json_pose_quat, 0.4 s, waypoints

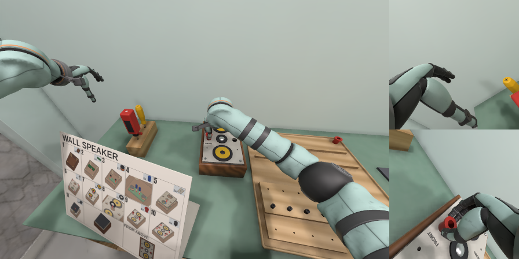R 636 33 111, 0 -1 -100, 97 25 0, 23, tips 13 21 104, 18 57 105, 3 57 105. L 610 438 317, 37 7 -93, -91 -18 -38, 81, tips 13 8 104, 18 -86 105, 3 -87 105. Base. Head 9 29. Camera 206 16 524, 73 13 -67, 15 -99 -3
{"right": {"position": [0.636, 0.033, 0.111], "rotation": [0.002, 0.611, 0.791, -0.002], "gripper": 0.023, "thumb": [0.013, 0.021, 0.104], "index": [0.018, 0.057, 0.105], "middle": [0.003, 0.057, 0.105]}, "left": {"position": [0.610, 0.438, 0.317], "rotation": [0.148, -0.759, 0.622, -0.123], "gripper": 0.081, "thumb": [0.013, 0.008, 0.104], "index": [0.018, -0.086, 0.105], "middle": [0.003, -0.087, 0.105]}, "base": [0.000, 0.000, 0.000], "head": [0.152, 0.500]}

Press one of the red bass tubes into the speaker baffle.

{"right": {"position": [0.636, 0.033, 0.095], "gripper": 0.008, "thumb": [0.013, 0.026, 0.103], "index": [0.018, 0.055, 0.104], "middle": [0.003, 0.054, 0.104]}, "left": {"position": [0.610, 0.437, 0.317], "index": [0.018, -0.087, 0.105], "middle": [0.003, -0.086, 0.105]}}
